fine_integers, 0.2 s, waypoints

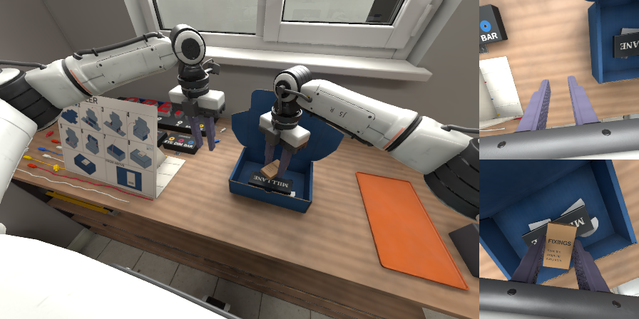R 514 32 882, 0 -1 -100, -57 -82 1, 43. L 488 250 942, 0 0 -100, 0 -100 0, 30. Base. Camera 147 26 1276, 67 22 -71, 32 -95 0
51443,3187,88222,29912,-9379,-31,4346,48798,25029,94224,-31378,13,27,3042,0,0,0

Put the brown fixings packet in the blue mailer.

51443,3187,84222,29970,-9374,40,4207,48796,25066,94259,-31357,9,33,3042,3,0,2
